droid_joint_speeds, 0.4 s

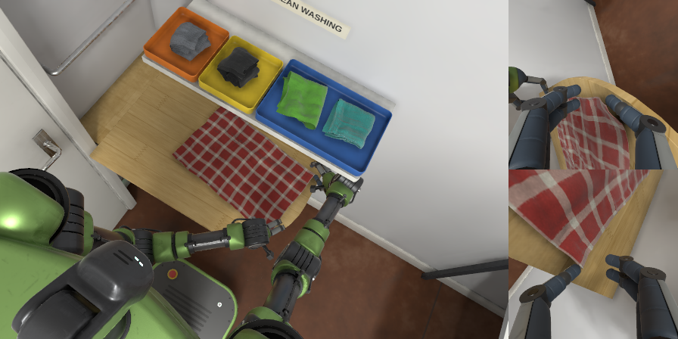R joints 5 34 50 6 -80 -57, 729 -184 38, 46 57 -68, 43 53 73, 36, tips 0 -27 145, 12 26 147, -12 26 146. L joints -50 7 91 -2 -94 21, 445 -156 37, 61 -34 -72, -63 35 -69, 36, tips 0 27 146, 12 -26 147, -12 -26 147. Torso joints 665. Base. Camera 115 -107 1284, 36 9 -93, 51 -85 11

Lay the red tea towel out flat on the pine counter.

[0.09, 0.06, -0.14, 0.09, 0.09, -0.20, 0.72, 0.000, 0.000, 0.000, 0.000, 0.000, 0.000, 0.000, 0.000, 0.000, -0.08, 0.01, -0.01, -0.01, 0.00, 0.10, 0.72, 0.000, 0.000, 0.000, 0.000, 0.000, 0.000, 0.000, 0.000, 0.000, 0.000, 0.000, 0.000, 0.000]
